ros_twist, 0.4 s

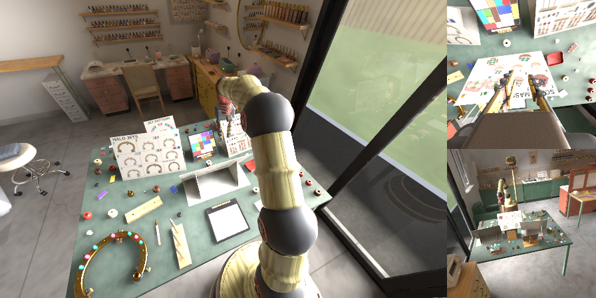R 680 -128 353, 0 1 -100, -12 -99 -1, 32. Base. Camera 54 157 950, 64 -28 -72, -41 -91 0

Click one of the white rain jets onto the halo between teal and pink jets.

twist: {linear: {x: 0.067, y: -0.231, z: 0.000}, angular: {x: -0.01, y: 0.01, z: -0.31}}
gripper: {position: 0.032}
cmd_vel: {linear: {x: 0.000, y: 0.000}, angular: {z: 0.000}}
